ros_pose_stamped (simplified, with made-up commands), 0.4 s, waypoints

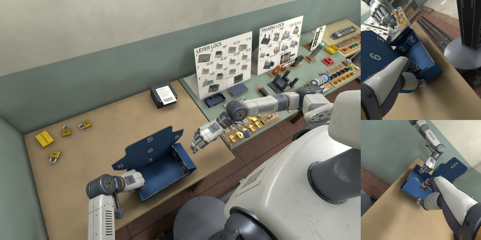R 338 -89 126, 4 25 -97, 15 96 25, 31, tips 16 47 122, 21 93 125, 4 93 125, -12 51 95, -24 48 84. L 398 233 40, 1 0 -100, 20 98 0, 6, tips 16 -39 126, 23 -60 128, 8 -60 131, -9 -38 58, -21 -38 55. Base. Camera 197 306 934, 32 -43 -84, -67 -73 12
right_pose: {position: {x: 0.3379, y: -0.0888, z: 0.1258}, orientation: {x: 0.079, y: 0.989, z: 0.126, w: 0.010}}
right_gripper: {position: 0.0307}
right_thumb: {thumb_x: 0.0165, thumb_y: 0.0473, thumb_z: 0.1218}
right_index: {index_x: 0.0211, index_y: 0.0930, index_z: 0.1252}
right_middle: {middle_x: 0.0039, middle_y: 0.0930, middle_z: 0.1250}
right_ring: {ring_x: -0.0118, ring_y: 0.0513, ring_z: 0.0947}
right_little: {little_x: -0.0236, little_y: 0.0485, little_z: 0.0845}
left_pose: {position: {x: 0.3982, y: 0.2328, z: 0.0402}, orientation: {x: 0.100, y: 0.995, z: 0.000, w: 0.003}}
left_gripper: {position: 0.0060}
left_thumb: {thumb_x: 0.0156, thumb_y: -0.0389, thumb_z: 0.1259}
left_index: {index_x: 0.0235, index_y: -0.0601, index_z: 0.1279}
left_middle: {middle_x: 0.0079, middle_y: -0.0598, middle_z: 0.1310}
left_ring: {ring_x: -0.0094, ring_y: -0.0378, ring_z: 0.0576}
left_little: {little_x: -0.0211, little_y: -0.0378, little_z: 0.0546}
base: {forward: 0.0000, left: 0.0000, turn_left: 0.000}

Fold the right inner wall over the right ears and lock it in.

right_pose: {position: {x: 0.3426, y: -0.0716, z: 0.0728}, orientation: {x: 0.087, y: 0.970, z: 0.225, w: 0.021}}
right_gripper: {position: 0.0312}
right_thumb: {thumb_x: 0.0166, thumb_y: 0.0472, thumb_z: 0.1219}
right_index: {index_x: 0.0211, index_y: 0.0931, index_z: 0.1252}
right_middle: {middle_x: 0.0038, middle_y: 0.0931, middle_z: 0.1249}
right_ring: {ring_x: -0.0117, ring_y: 0.0652, ring_z: 0.1036}
right_little: {little_x: -0.0233, little_y: 0.0527, little_z: 0.0904}
left_pose: {position: {x: 0.3983, y: 0.2331, z: 0.0385}, orientation: {x: 0.099, y: 0.995, z: 0.000, w: 0.001}}
left_gripper: {position: 0.0000}
left_thumb: {thumb_x: 0.0152, thumb_y: -0.0456, thumb_z: 0.1241}
left_index: {index_x: 0.0232, index_y: -0.0576, index_z: 0.1274}
left_middle: {middle_x: 0.0074, middle_y: -0.0564, middle_z: 0.1293}
left_ring: {ring_x: -0.0095, ring_y: -0.0377, ring_z: 0.0575}
left_little: {little_x: -0.0213, little_y: -0.0382, little_z: 0.0555}
base: {forward: 0.0000, left: -0.0001, turn_left: 0.000}
